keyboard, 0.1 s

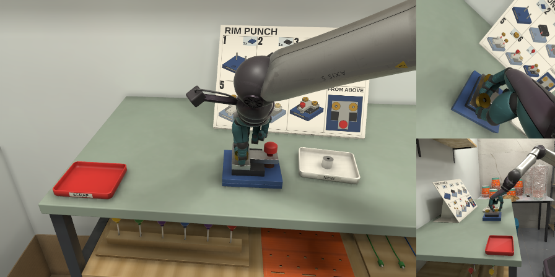R 70 375 575, 0 100 0, 8 0 100, 25, tips 15 26 125, 24 66 126, 7 66 126, -10 40 66, -22 39 60. Camera 444, 0 50 86, 100 1 0

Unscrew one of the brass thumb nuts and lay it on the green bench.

> x16 thumb 0 6 -2 index -1 -3 -1 middle 0 -3 -2 ring 0 0 -2 little 1 1 -2
